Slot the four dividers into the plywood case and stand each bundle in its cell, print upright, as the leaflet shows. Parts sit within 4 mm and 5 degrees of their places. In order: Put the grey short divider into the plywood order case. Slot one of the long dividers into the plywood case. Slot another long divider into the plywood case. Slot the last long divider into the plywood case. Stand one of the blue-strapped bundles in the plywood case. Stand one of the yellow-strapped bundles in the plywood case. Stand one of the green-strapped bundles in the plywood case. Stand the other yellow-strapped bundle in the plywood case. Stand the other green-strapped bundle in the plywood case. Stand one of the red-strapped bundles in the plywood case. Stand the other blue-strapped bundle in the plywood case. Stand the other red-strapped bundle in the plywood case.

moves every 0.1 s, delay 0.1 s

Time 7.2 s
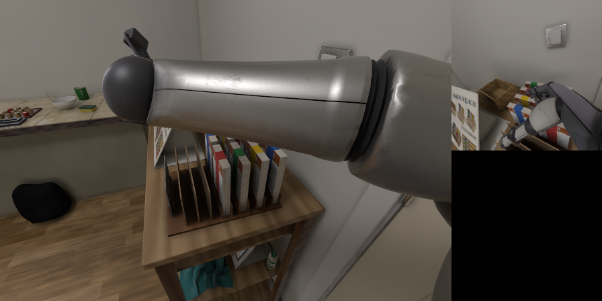C534 R482537343460551576591512540081t513490603i518589604m503590605r489590602e543516266 E499534

hold
R499498500
R499494500e500495500
R499489500e500489500
R500483499e500482500
R500477499e500477500
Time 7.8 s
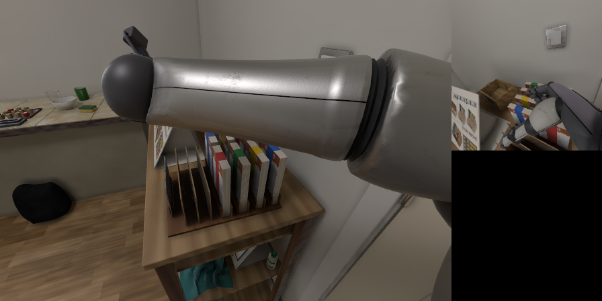C534 R482536344460551576591512540081t513490603i518589604m503590605r489590602e543516266 E499534

R500471499e500474500
R499466500e499472499
R499468500e499472500
R499469500e500472500
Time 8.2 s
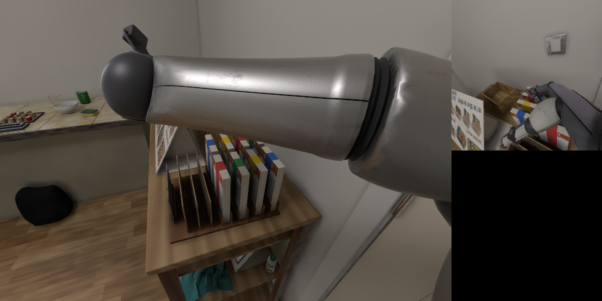C534 R482535344460551576591512540081t513490603i518589604m503590605r489590602e543516265 E499534

R500472499e500472500
R500472499e500473500
R500474499e500473500
R499473500e500473500
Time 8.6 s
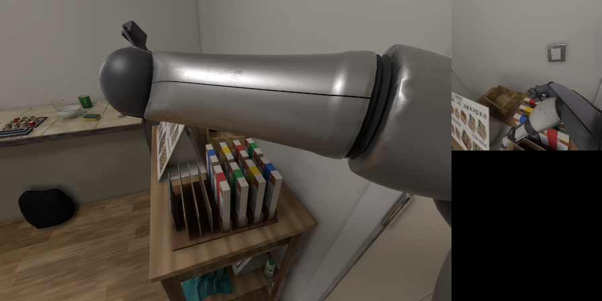C534 R482535343460551576591512540081t513490603i518589604m503590605r489590602e543516265 E499534

R499474500e500473500
R499473500e500473500
R499472499e500473500
R499473499e500473500
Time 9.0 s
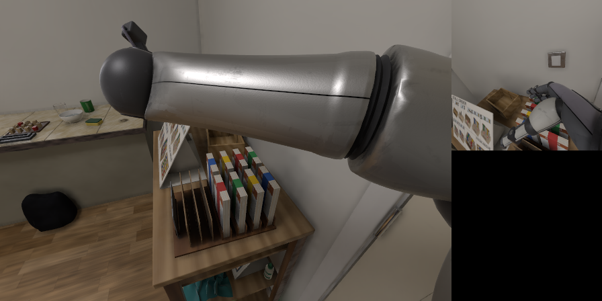C534 R482535344460551576591512540081t513490603i518589604m503590605r489590602e543516265 E499534

R500473499e500473500
R500473500e500473500
R500473500e500473500
R499473500e500473500
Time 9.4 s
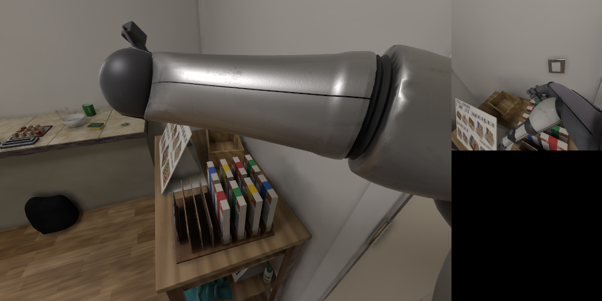C534 R482535343460552576591512540081t513490603i518589604m503590605r489590602e543516265 E499534

R499474499e500473500
R499473499e500473500
R499473499e500473500
R500472500e500473500
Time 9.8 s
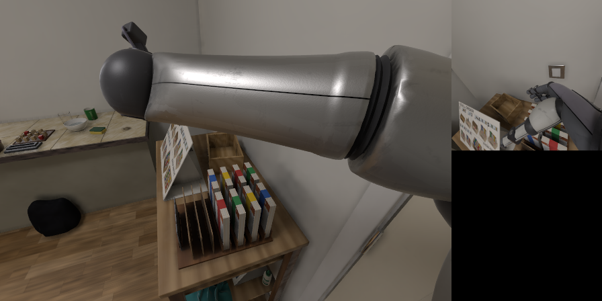C534 R482535343460552576591512540081t513490603i518589604m503590605r489590602e543516265 E499534

R500474500e500473500
R500479500e501474501
R499485499e501480501
Re500488501
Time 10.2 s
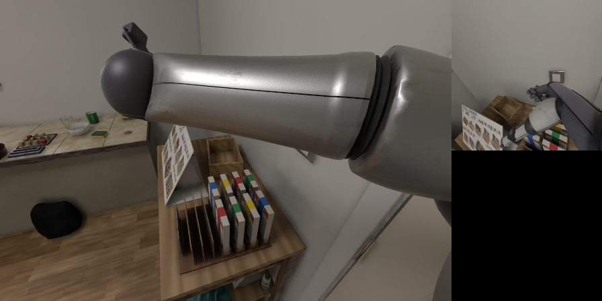C534 R482535344460551576591512540081t513490603i518589604m503590605r489590602e543516265 E499534

R499496500
hold
hold
hold
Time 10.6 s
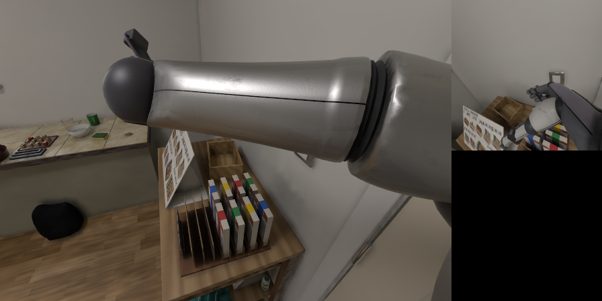C534 R482537344460551576591512540081t513490603i518589604m503590605r489590602e543516266 E499534

hold
E512504
E538512
E572523
E605533
E629541
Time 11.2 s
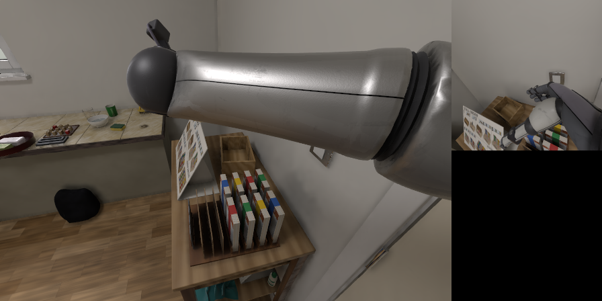C536 R496536345469551580595512529081t513490603i518589604m503590605r489590602e547515261 E506537

E642544
E640544
E624539
E595530
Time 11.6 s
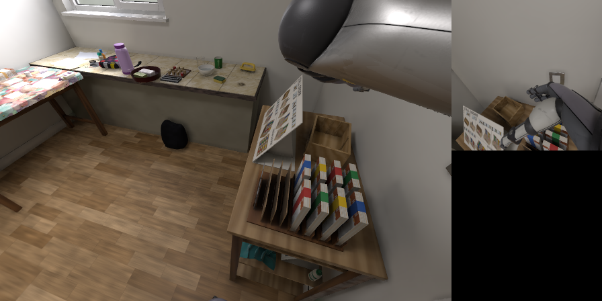C546 R558532333516551584596512475081t513490603i518589604m503590605r489590602e558511233 E538547

E558518
hold
hold
hold
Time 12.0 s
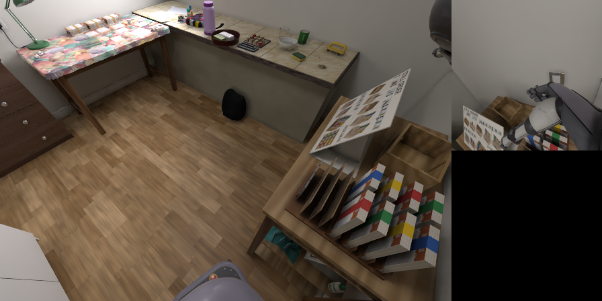C552 R588530310542551575583512445081t513490603i518589604m503590605r489590602e556509217 E557552

hold
hold
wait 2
B500503497
B500509491
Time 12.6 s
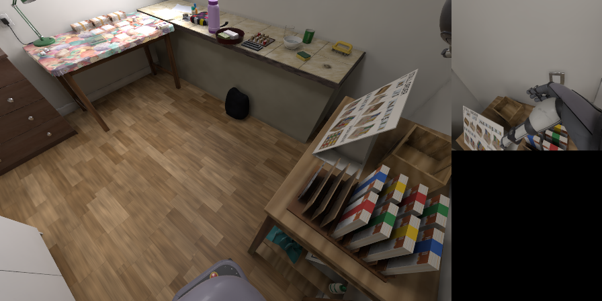C552 R589530309543551574582512444081t513490603i518589604m503590605r489590602e556509216 E557553

B499516483
B499523476
B499529470
B500535464
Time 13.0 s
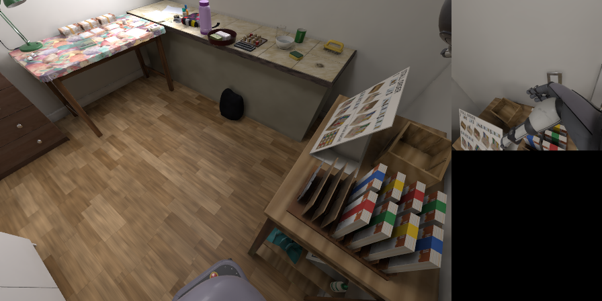C552 R589530310543551574582512444081t513490603i518589604m503590605r489590602e556509216 E557553

B500541457
B500547451
B500552446
B500557441
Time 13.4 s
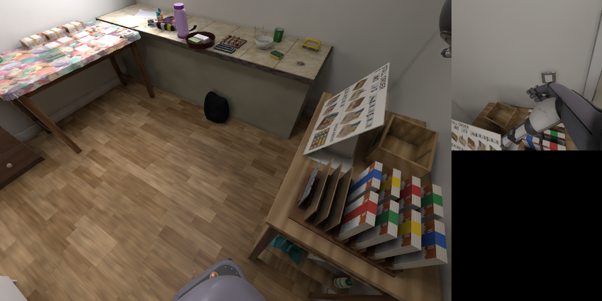C552 R589530309543551574582513444081t513490603i518589604m503590605r489590602e557509216 E557553

B501561436
B501565432
B501568429
B501571426
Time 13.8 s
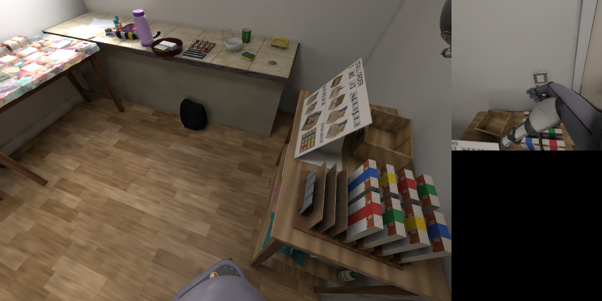C552 R589530309543551574582512444081t513490603i518589604m503590605r489590602e558509215 E557553

B502573424
B502575422
B502576421
B502577420
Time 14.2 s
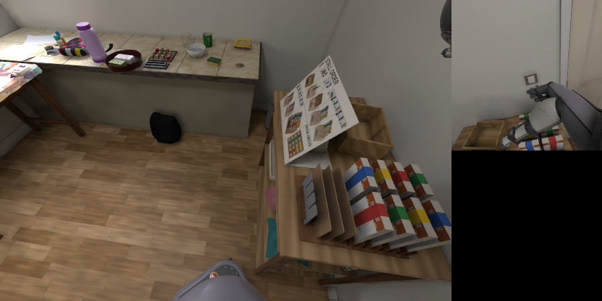C552 R589530309543551574582512444081t513490603i518589604m503590605r489590602e558509215 E557553

B502576420
B502575421
B502574423
B501573425
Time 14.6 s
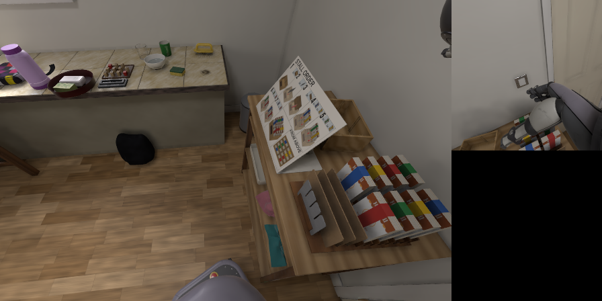C552 R589530309543551574582512444081t513490603i518589604m503590605r489590602e559509215 E557553

B501570427
B501567430
B501563433
B501559438
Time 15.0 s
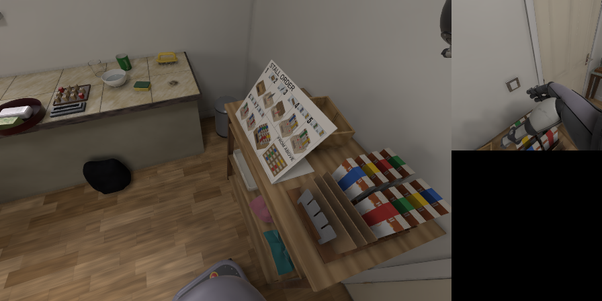C552 R589530309543551574582512444081t513490603i518589604m503590605r489590602e558509215 E557553

B500555443
B500550448
B500544454
B500538460
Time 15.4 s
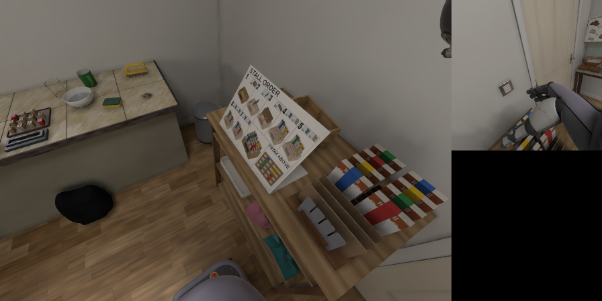C552 R589530309543551574582512444081t513490603i518589604m503590605r489590602e558509215 E557553

B499533466
B499527472
B500520479
B500513486
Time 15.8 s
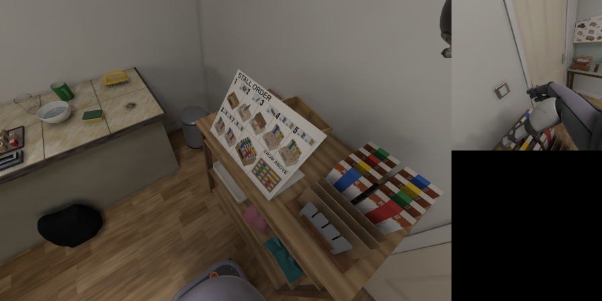C552 R589530309543551574582512444081t513490603i518589604m503590605r489590602e557509215 E557553

hold
B500504498
B501508500
B502517500
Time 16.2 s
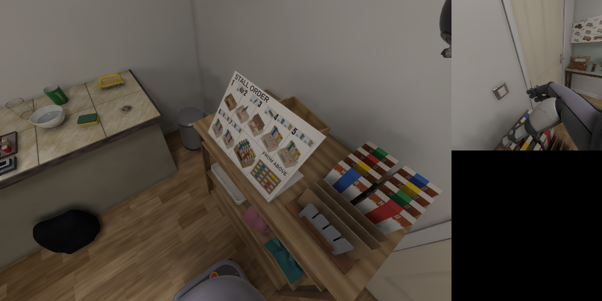C552 R589530309543551574582512444081t513490603i518589604m503590605r489590602e555509216 E557553

B503526500
B503534500
B504541499
B505547499
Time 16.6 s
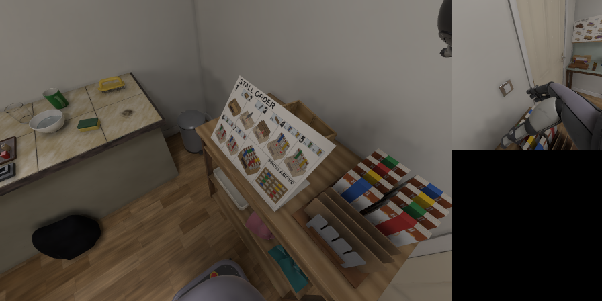C552 R589530310543551574582512444081t513490603i518589604m503590605r489590602e556509215 E557553

B507553499
B507559500
B507564500
B507568499
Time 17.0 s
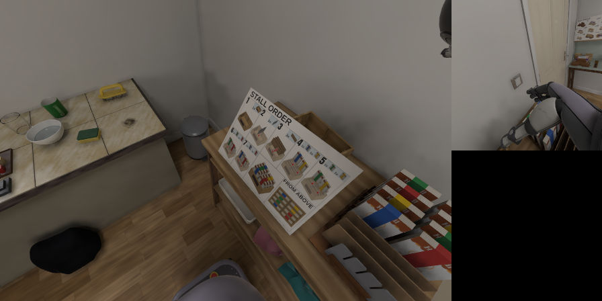C552 R589530309543551574582513444081t513490603i518589604m503590605r489590602e557509214 E557553

B508570499
B509572499
B509574499
B509574499
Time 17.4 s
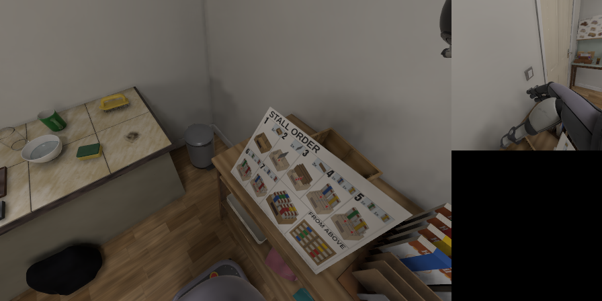C552 R589530309543551574582512444081t513490603i518589604m503590605r489590602e557509213 E557553

B508573499
B508571500
B508569500
B507565499
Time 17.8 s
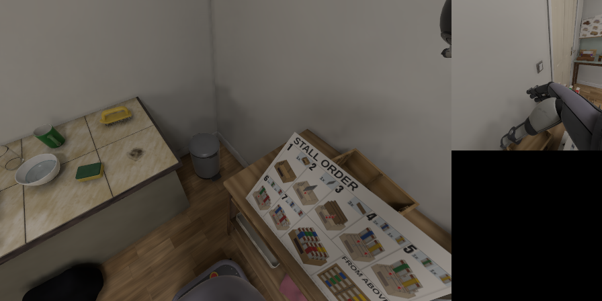C552 R589530309543551574582512444081t513490603i518589604m503590605r489590602e557509212 E557553

B507561499
B506556499
B506550500
B505543500
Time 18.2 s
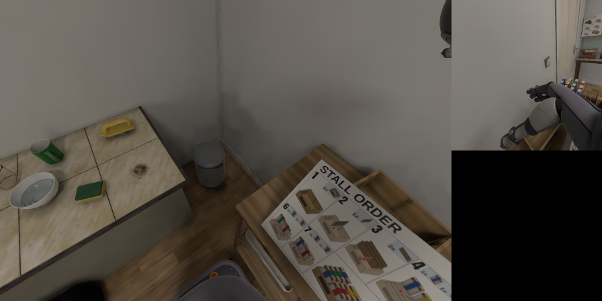C552 R589530309543552574582512444081t513490603i518589604m503590605r489590602e557509213 E557553

B504536500
B503528499
B502520499
B501512500
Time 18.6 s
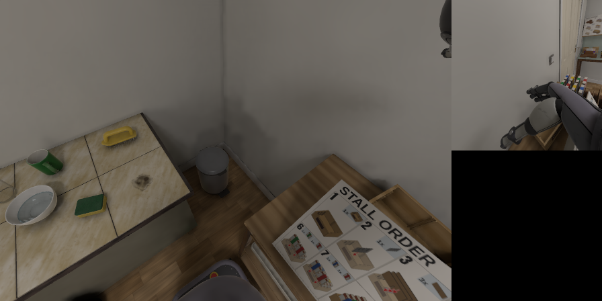C552 R589530309543552574582512444081t513490603i518589604m503590605r489590602e556509214 E557553

hold
hold
hold
hold
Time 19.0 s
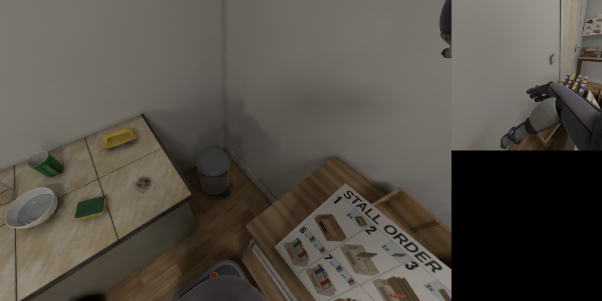C552 R589530309543551574582512444081t513490603i518589604m503590605r489590602e556509216 E557553

hold
hold
E491500
E471499
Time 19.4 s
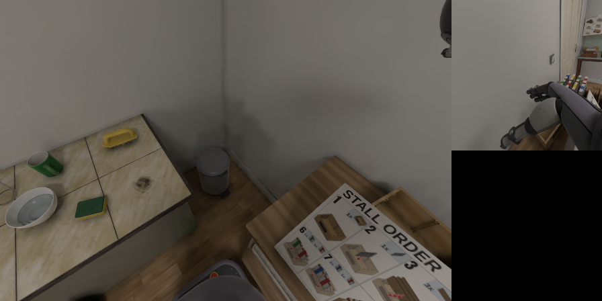C552 R589530309543551574582512444081t513490603i518589604m503590605r489590602e556509216 E557553

E441497
E408496
E379494
E356493
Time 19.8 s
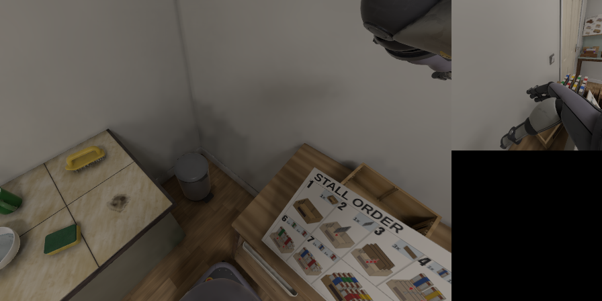C551 R567530329523551583593512467081t513490603i518589604m503590605r489590602e558510230 E543552

E341493
E336492
E340493
E353493
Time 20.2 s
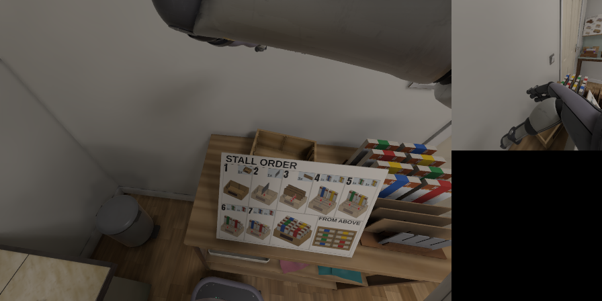C550 R494531348468551579594512530081t513490603i518589604m503590605r489590602e547510264 E505550

E375494
E404495
E438497
hold
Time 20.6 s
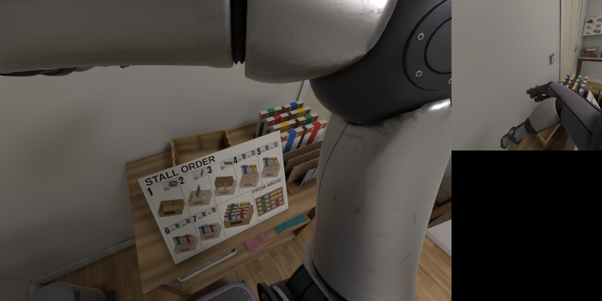C548 R437531329433551553567512573081t513490603i518589604m503590605r489590602e524511282 E476549

hold
hold
hold
hold
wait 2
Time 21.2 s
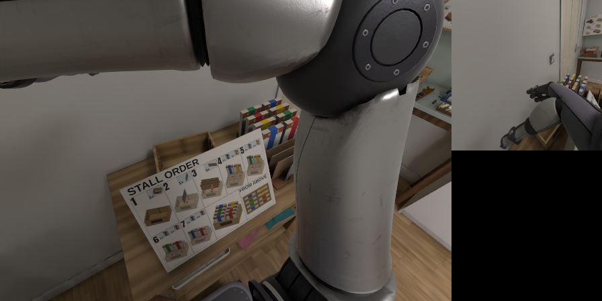C548 R430531324429551548561512578081t513490603i518589604m503590605r489590602e520511284 E471549

hold
Ri501500500r500489501
Rm501500500r500467495
Ri502500500m502500500r501449473
Rr502457459
Rr502480461
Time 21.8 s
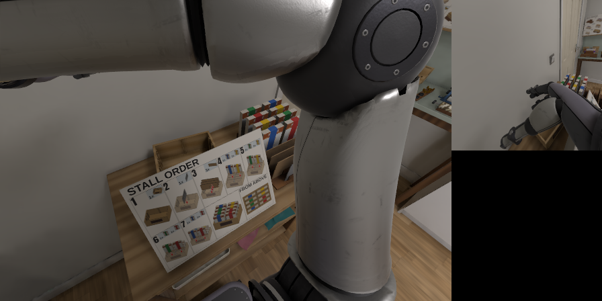C548 R430531324429551548561512578081t513490603i519589604m504590605r490554595e520511284 E471549

Rr501496478
hold
hold
R499500500r500500499
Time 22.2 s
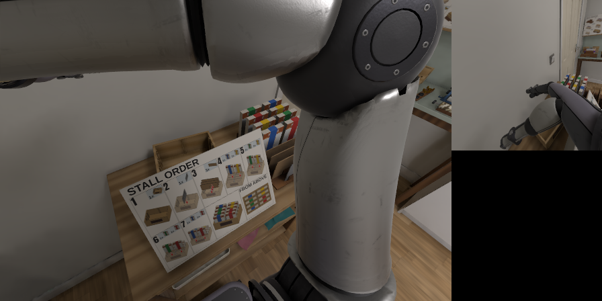C548 R430531324429551548561512578081t513489603i520589604m505590605r492534556e520511284 E471549

R499503503501499498500
R498507508502497496500e500500500
R498512515503495492500e500500500
R498517522504493489500e499500500
R499523528505490486500e499500500
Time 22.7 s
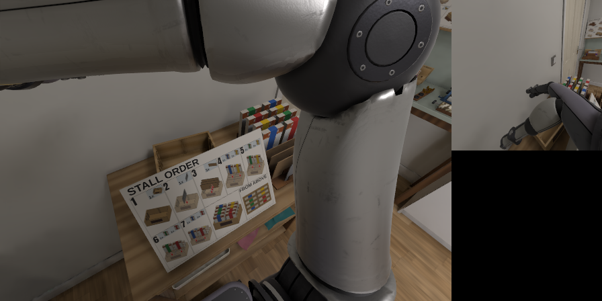C548 R429533326430553547560509580081t513489603i520589604m505590605r492534556e520511284 E471549

R501529534506488482500e499501501
R506534540507486479500e499501501
R512539545508485476500e499501501
R519542550508483473500e500500501
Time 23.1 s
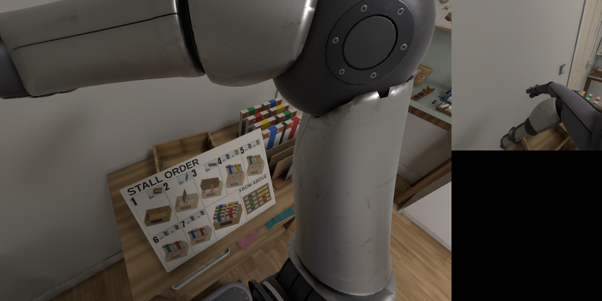C548 R430543337435563542549493587081t513489603i520589604m505590605r492534556e520511284 E471549

R528544553508482471500e500500501
R539545555507481470500e501500501
R551545555507481469500e502500500
R563542553506482470500e504499500
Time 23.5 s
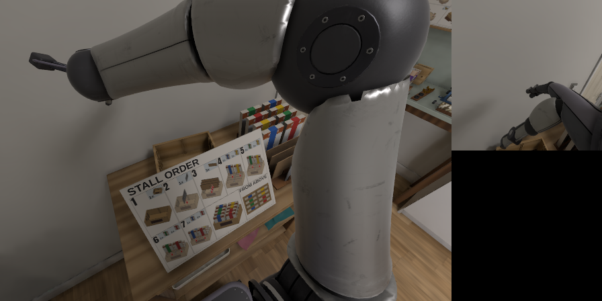C548 R438558355450579537525472593081t513489603i520589604m505590605r492534556e520511284 E471549

R574538550504484471500e504499499
R585533545502486472500e506498499
R594528539501487474500e506498498
R601523531500488476500e508497498
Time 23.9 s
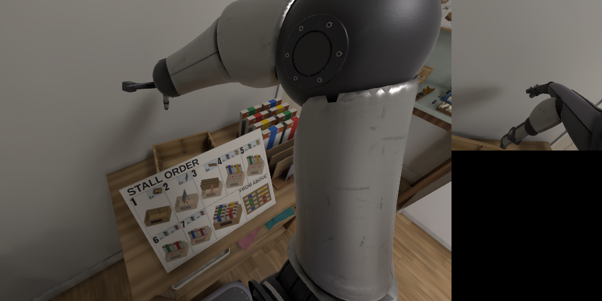C548 R462572372472590534494464593081t513489603i520589604m505590605r492534556e521511284 E471549

R606519521499489479500e508497497
R607514510497490481500e508497496
R606509499497491483500e507497494
R602505489496492484500e507497494
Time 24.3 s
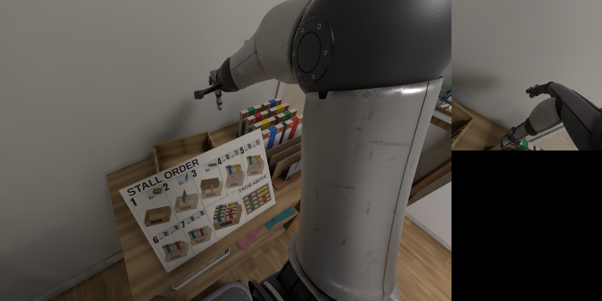C548 R497580381492595530473468591081t513489603i520589604m505590605r492534556e524510284 E471549

R596502480495492486500e506497493
R588499474495493488500e505497494
R579497469495494491500e504497494
R570495467496495493500e504497495
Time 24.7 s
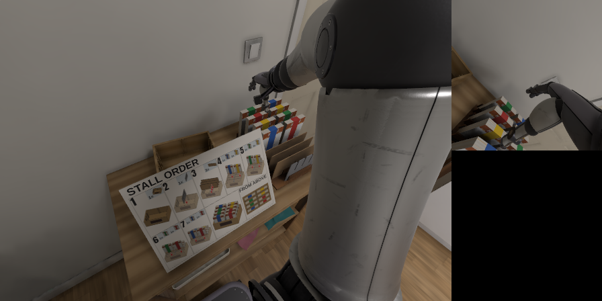C548 R530581377505597526459478589081t513489603i520589604m505590605r492534556e527509281 E471549

R560494467496495495500e504497495
R550494468497496496500e503498496
R540494470498496497500e503498496
R531494474498497498500e502499496
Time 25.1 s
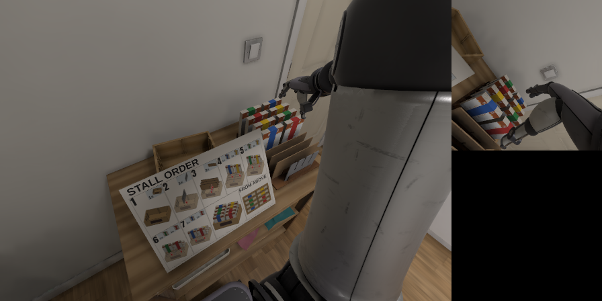C548 R553580366510597522453485587081t513489603i520589604m505590605r492534556e529508279 E471549

R523495479e502499497
R515496486e501500499
R508498492
hold
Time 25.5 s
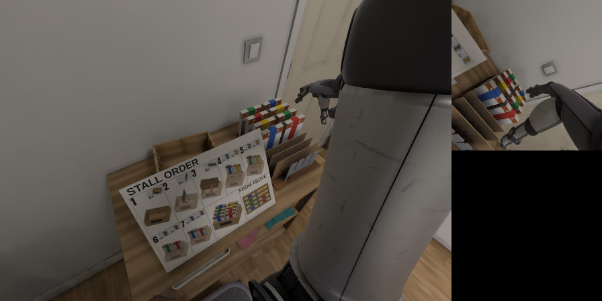C548 R562578359511597521450487586081t513489603i520589604m505590605r492534556e530507278 E471549

hold
R499499499
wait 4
R498499499
hold
hold
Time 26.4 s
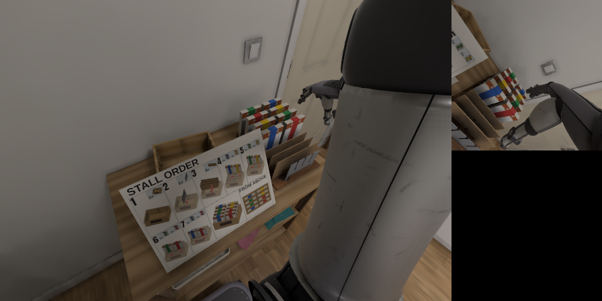C548 R563578358511597521450487586081t513489603i520589604m505590605r492534556e529507278 E471549

hold
R499499499
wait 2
R500506499t500508501i500489501m500492500e498503507
R502515499t500512501i500485501m500488500e496506514
R505529499t500512501i500487500m500488500e496510523
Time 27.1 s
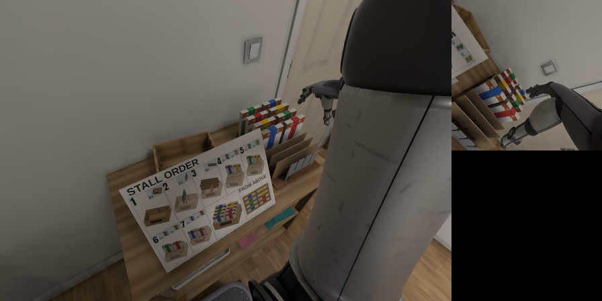C548 R563578358511597521450487586081t513491604i520586605m505588605r492534556e529507278 E471549

R507540500t500512500i500489500m500488500e497515531
R509549500t500512500i500488500m500488500e504518535
R511555499t500512500i500488500m500488500e514518534
R511558498501499500500t500511500i500488500m500488500e525518531
